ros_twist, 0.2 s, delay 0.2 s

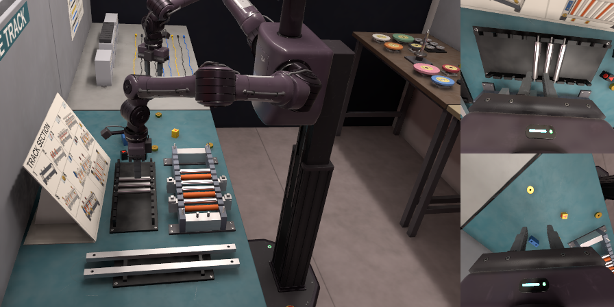R 474 -314 218, 0 0 -100, -86 50 0, 40. L 534 160 100, 0 0 -100, 1 -100 0, 22. Base. Camera 499 1299 898, -18 -82 -53, -98 17 8

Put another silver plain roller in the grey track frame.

right_twist: {linear: {x: 0.000, y: 0.000, z: 0.000}, angular: {x: 0.00, y: 0.00, z: 0.00}}
right_gripper: {position: 0.040}
left_twist: {linear: {x: 0.003, y: 0.000, z: -0.051}, angular: {x: 0.00, y: 0.00, z: 0.00}}
left_gripper: {position: 0.022}
cmd_vel: {linear: {x: 0.000, y: 0.000}, angular: {z: 0.00}}
